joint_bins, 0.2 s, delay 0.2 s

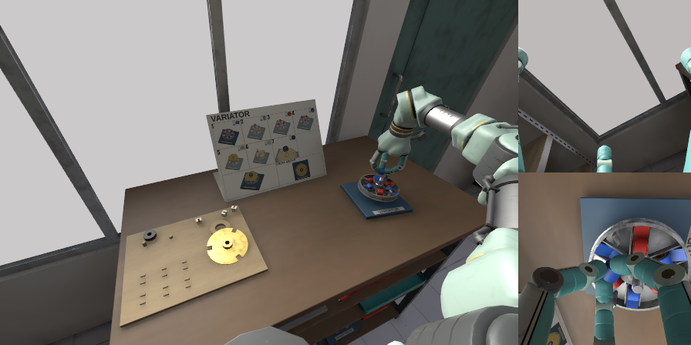R joints 103 77 -104 59 -122 97 0, 436 -717 110, 13 -14 -98, -66 73 -19, 8, tips 0 -7 145, 13 7 146, -13 7 146. L joints 17 62 48 142 -132 93 -94, 398 390 413, 98 -20 -7, -21 -98 -5, 142, tips 0 82 147, 71 -41 147, -71 -41 147. Torso joints 356. Base. Head -30 36. Camera 100 -44 547, 70 -40 -59, -50 -87 0

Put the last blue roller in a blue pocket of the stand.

121 128 128 129 131 120 134 0 128 128 128 128 128 128 128 128 128 128 128 128 128 128 128 128 255 128 128 128 128 128 128 128 128 128 128 128 128 128 128 128
